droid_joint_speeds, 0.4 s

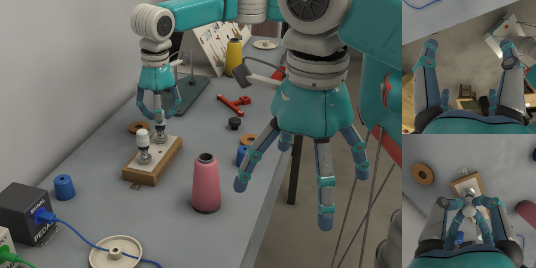R joints 90 39 -70 62 91 -93 -45, 595 -193 107, 0 0 -100, 7 100 0, 20, tips 0 -17 122, 17 0 122, 0 17 123, -17 0 123. L joints 108 76 -76 98 -65 103 -41, 445 304 283, 0 0 -100, 0 -100 0, 126, tips 0 73 123, 73 0 123, 0 -73 123, -73 0 123. Torso joints 339. Base. Camera 612 698 599, -11 -84 -52, -99 13 -1

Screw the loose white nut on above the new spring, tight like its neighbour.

[0.04, -0.01, -0.08, -0.04, 0.07, 0.03, 2.07, 0.96, 0.000, 0.000, 0.000, -0.003, 0.000, -0.003, 0.000, -0.003, -0.003, 0.000, 0.000, 0.000, 0.00, 0.00, 0.00, 0.00, 0.00, 0.00, 0.00, 0.00, 0.000, 0.000, 0.000, 0.000, 0.000, 0.000, 0.000, 0.000, 0.000, 0.000, 0.000, 0.000, 0.000, 0.000, 0.000, 0.000]
